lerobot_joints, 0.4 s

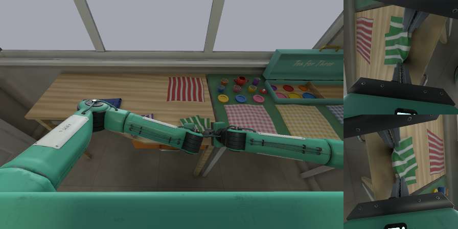R joints 51 58 -90 125 12 -52 -7, 506 -189 770, 63 27 -73, 75 4 66, 2. L joints 65 7 -105 106 21 -90 18, 499 -86 773, 65 -5 -76, -76 -3 -65, 3. Torso joints 611. Base. Head 0 52. Camera 130 -2 1395, 61 0 -79, 0 -100 0
{"right_j1.pos": 50.8, "right_j2.pos": 57.9, "right_j3.pos": -90.2, "right_j4.pos": 125.2, "right_j5.pos": 11.6, "right_j6.pos": -52.1, "right_j7.pos": -6.9, "right_grip.pos": 2, "left_j1.pos": 65.3, "left_j2.pos": 7.3, "left_j3.pos": -104.6, "left_j4.pos": 105.7, "left_j5.pos": 20.8, "left_j6.pos": -89.5, "left_j7.pos": 18.5, "left_grip.pos": 3, "t1.pos": 611.1, "forward.pos": 0.0, "left.pos": 0.0, "turn_left.pos": 0.0, "pan.pos": -0.1, "tilt.pos": 52.0}

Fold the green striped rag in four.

{"right_j1.pos": 49.5, "right_j2.pos": 58.0, "right_j3.pos": -90.0, "right_j4.pos": 125.4, "right_j5.pos": 8.8, "right_j6.pos": -51.9, "right_j7.pos": -5.9, "right_grip.pos": 1, "left_j1.pos": 64.9, "left_j2.pos": 7.1, "left_j3.pos": -105.2, "left_j4.pos": 105.6, "left_j5.pos": 19.6, "left_j6.pos": -89.8, "left_j7.pos": 19.0, "left_grip.pos": 5, "t1.pos": 611.1, "forward.pos": 0.0, "left.pos": 0.0, "turn_left.pos": 0.0, "pan.pos": -0.1, "tilt.pos": 52.0}
